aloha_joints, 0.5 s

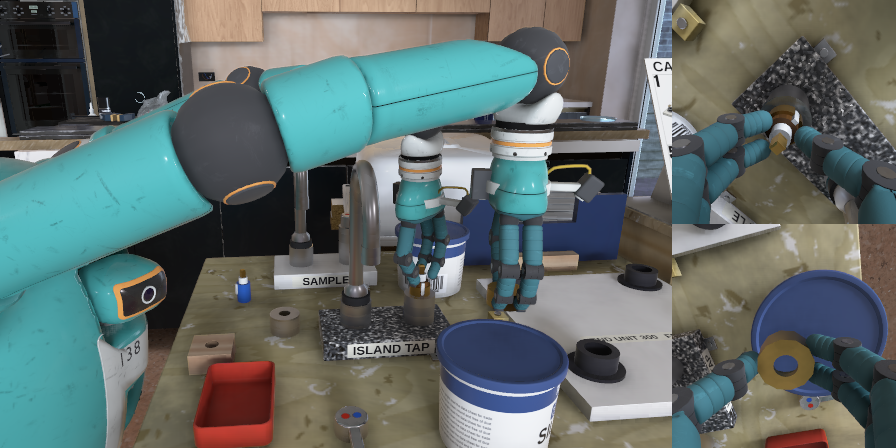R joints 119 38 -101 37 -59 98 -57, 600 -189 1156, -1 0 -100, -19 -98 0, 30, tips 0 -24 145, 12 23 147, -12 23 146. L joints 125 23 -109 51 -51 84 -92, 560 9 1096, 6 5 -100, -72 -69 -8, 16, tips 0 16 146, 12 -17 146, -12 -17 146. Torso joints 485. Base. Camera 357 -698 1395, 10 95 -30, 99 -11 0
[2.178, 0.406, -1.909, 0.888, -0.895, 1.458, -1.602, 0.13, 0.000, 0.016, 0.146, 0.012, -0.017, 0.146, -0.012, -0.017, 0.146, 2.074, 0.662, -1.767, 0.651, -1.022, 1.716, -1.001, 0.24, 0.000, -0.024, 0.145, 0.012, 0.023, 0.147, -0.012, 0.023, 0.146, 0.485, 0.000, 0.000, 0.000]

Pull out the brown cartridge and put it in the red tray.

[2.178, 0.407, -1.909, 0.889, -0.895, 1.457, -1.601, 0.00, 0.000, -0.005, 0.137, 0.012, 0.002, 0.141, -0.012, 0.000, 0.141, 2.075, 0.662, -1.767, 0.652, -1.023, 1.717, -1.001, 0.12, 0.000, -0.006, 0.139, 0.012, 0.008, 0.142, -0.012, 0.009, 0.142, 0.485, 0.000, 0.000, 0.000]
